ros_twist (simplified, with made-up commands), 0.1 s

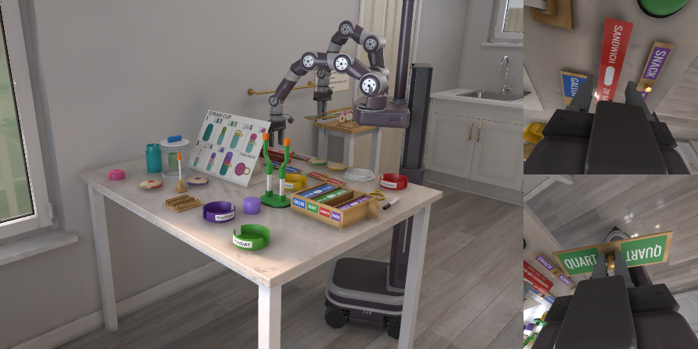R 355 -302 1068, 1 1 -100, -70 -72 -1, 17. L 528 66 967, 0 0 -100, -50 -87 0, 58. Base. Camera -20 2277 1555, 26 -91 -32, -96 -27 0

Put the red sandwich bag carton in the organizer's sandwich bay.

right_twist: {linear: {x: 0.000, y: 0.000, z: 0.000}, angular: {x: 0.00, y: 0.00, z: 0.00}}
right_gripper: {position: 0.011}
left_twist: {linear: {x: 0.012, y: 0.002, z: -0.049}, angular: {x: 0.00, y: 0.00, z: 0.00}}
left_gripper: {position: 0.058}
cmd_vel: {linear: {x: 0.000, y: 0.000}, angular: {z: 0.00}}
